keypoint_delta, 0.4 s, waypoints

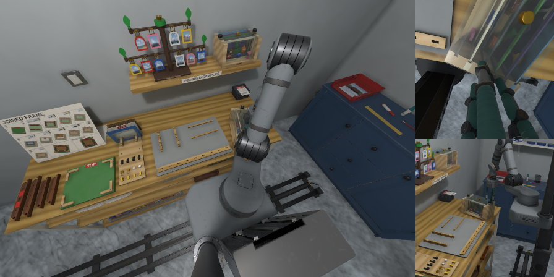R 256 706 492, 0 100 0, 26 0 97, 39. Camera 864, 0 84 54, 100 0 0

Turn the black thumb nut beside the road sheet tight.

R500500500525501539476501461
